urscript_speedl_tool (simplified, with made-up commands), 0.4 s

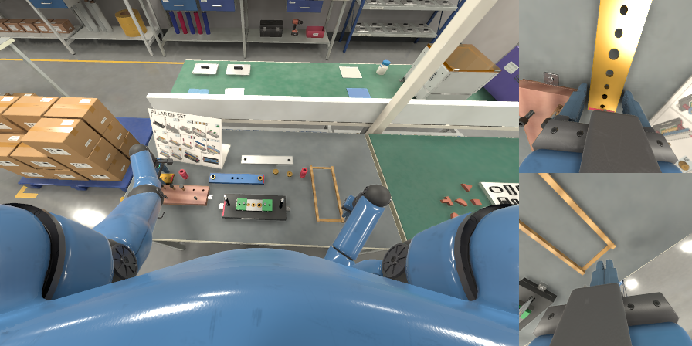R 382 750 219, 0 100 1, 82 0 -58, 5. L -519 829 451, 0 100 0, 1 0 100, 66. Base. Head 0 60. Camera 848, 0 87 50, 100 0 0

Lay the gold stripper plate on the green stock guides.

right: speedl(in_tool([0.000, 0.000, 0.000, 0.00, 0.00, 0.00]), a=5)
right: rq_move(235)
left: speedl(in_tool([0.000, -0.001, 0.009, 0.00, 0.00, 0.00]), a=5)
left: rq_move(184)
set_base([0.000, 0.000, 0.000])
set_head([0.00, 0.00])
